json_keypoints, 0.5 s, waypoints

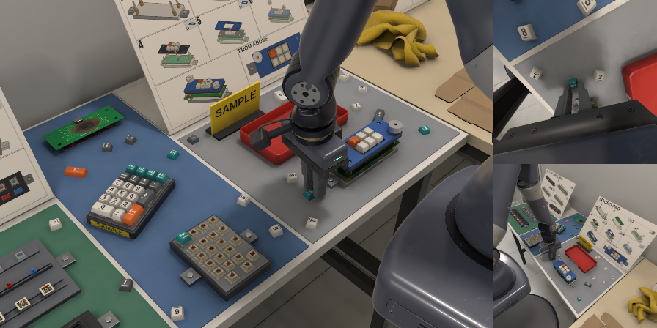R 357 6 820, -4 -12 -99, 96 -27 0, 14. Base. Camera -10 604 1477, 49 -57 -66, -76 -65 0
{"arm": {"points": [361.8, 20.1, 939.2, 340.8, 10.4, 820.2, 373.8, 1.0, 820.1]}, "base": [0.0, 0.0, 0.000]}

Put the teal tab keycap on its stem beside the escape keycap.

{"arm": {"points": [363.5, 24.9, 964.5, 344.8, 13.8, 845.5, 374.6, 6.7, 845.4]}}
